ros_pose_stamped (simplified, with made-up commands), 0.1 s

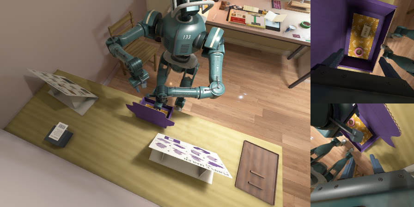R 480 -73 275, -2 5 -100, 91 -42 -4, 45. L 488 55 131, 3 -8 -100, -100 -8 -2, 106. Base. Camera 865 234 1007, -40 -22 -89, -45 89 -2
right_pose: {position: {x: 0.4802, y: -0.0728, z: 0.2753}, orientation: {x: -0.843, y: -0.538, z: -0.004, w: 0.026}}
right_gripper: {position: 0.0450}
left_pose: {position: {x: 0.4883, y: 0.0549, z: 0.1309}, orientation: {x: 0.733, y: -0.679, z: 0.037, w: 0.019}}
left_gripper: {position: 0.1058}
base: {forward: 0.0000, left: 0.0000, turn_left: 0.000}

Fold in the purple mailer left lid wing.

right_pose: {position: {x: 0.5251, y: -0.0461, z: 0.3033}, orientation: {x: -0.765, y: -0.643, z: -0.005, w: 0.014}}
right_gripper: {position: 0.0451}
left_pose: {position: {x: 0.4841, y: 0.0977, z: 0.1717}, orientation: {x: 0.731, y: -0.676, z: 0.078, w: 0.054}}
left_gripper: {position: 0.0707}
